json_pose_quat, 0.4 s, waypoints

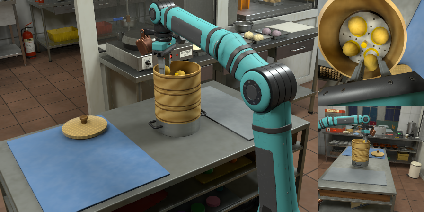R 704 -58 246, 0 0 -100, -44 90 0, 37. Base. Camera -434 774 736, 75 -52 -42, -59 -81 -4
{"arm": {"position": [0.704, -0.058, 0.246], "rotation": [0.002, -0.228, 0.974, 0.000], "gripper": 0.037}, "base": [0.000, 0.000, 0.000]}

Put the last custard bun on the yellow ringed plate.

{"arm": {"position": [0.704, -0.058, 0.212], "rotation": [0.000, -0.228, 0.974, 0.001], "gripper": 0.054}}
